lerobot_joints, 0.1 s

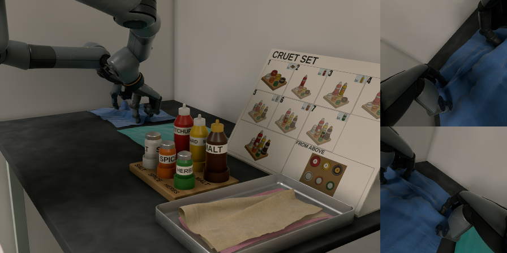R joints 72 21 -88 53 -131 48 -94, 664 15 15, 2 14 -99, 97 -25 -2, 14, tips 17 25 123, 25 67 123, 6 44 73, -13 40 64. L joints 42 14 -23 51 22 -47 -3, 741 180 18, 7 14 -99, -92 38 -1, 22, tips 17 -20 123, 26 -73 125, 6 -44 75, -13 -41 67. Torso joints 708. Base. Camera -365 -905 390, 78 56 -28, 58 -81 1
{"right_j1.pos": 72.2, "right_j2.pos": 20.5, "right_j3.pos": -88.4, "right_j4.pos": 52.6, "right_j5.pos": -130.7, "right_j6.pos": 48.3, "right_j7.pos": -94.5, "right_grip.pos": 15, "right_thumb_x.pos": 17.0, "right_thumb_y.pos": 24.9, "right_thumb_z.pos": 122.7, "right_index_x.pos": 25.4, "right_index_y.pos": 67.3, "right_index_z.pos": 123.4, "right_middle_x.pos": 5.6, "right_middle_y.pos": 43.8, "right_middle_z.pos": 72.5, "right_ring_x.pos": -13.1, "right_ring_y.pos": 40.2, "right_ring_z.pos": 64.4, "left_j1.pos": 41.6, "left_j2.pos": 13.6, "left_j3.pos": -23.4, "left_j4.pos": 50.9, "left_j5.pos": 21.8, "left_j6.pos": -46.9, "left_j7.pos": -2.8, "left_grip.pos": 23, "left_thumb_x.pos": 16.7, "left_thumb_y.pos": -19.9, "left_thumb_z.pos": 123.4, "left_index_x.pos": 25.9, "left_index_y.pos": -73.1, "left_index_z.pos": 124.9, "left_middle_x.pos": 5.6, "left_middle_y.pos": -43.9, "left_middle_z.pos": 74.9, "left_ring_x.pos": -13.1, "left_ring_y.pos": -40.5, "left_ring_z.pos": 66.7, "t1.pos": 707.9, "forward.pos": 0.0, "left.pos": 0.0, "turn_left.pos": 0.0}

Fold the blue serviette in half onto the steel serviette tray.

{"right_j1.pos": 72.1, "right_j2.pos": 20.5, "right_j3.pos": -88.5, "right_j4.pos": 52.4, "right_j5.pos": -130.7, "right_j6.pos": 48.3, "right_j7.pos": -94.5, "right_grip.pos": 0, "right_thumb_x.pos": 17.9, "right_thumb_y.pos": 40.3, "right_thumb_z.pos": 119.0, "right_index_x.pos": 23.9, "right_index_y.pos": 55.0, "right_index_z.pos": 120.2, "right_middle_x.pos": 5.6, "right_middle_y.pos": 43.8, "right_middle_z.pos": 69.6, "right_ring_x.pos": -13.2, "right_ring_y.pos": 40.2, "right_ring_z.pos": 61.5, "left_j1.pos": 41.8, "left_j2.pos": 13.5, "left_j3.pos": -23.5, "left_j4.pos": 50.2, "left_j5.pos": 21.9, "left_j6.pos": -46.8, "left_j7.pos": -2.9, "left_grip.pos": 5, "left_thumb_x.pos": 17.7, "left_thumb_y.pos": -33.8, "left_thumb_z.pos": 120.9, "left_index_x.pos": 24.4, "left_index_y.pos": -58.0, "left_index_z.pos": 121.4, "left_middle_x.pos": 5.6, "left_middle_y.pos": -43.9, "left_middle_z.pos": 71.9, "left_ring_x.pos": -13.1, "left_ring_y.pos": -40.5, "left_ring_z.pos": 63.7, "t1.pos": 707.6, "forward.pos": 0.0, "left.pos": 0.0, "turn_left.pos": 0.0}
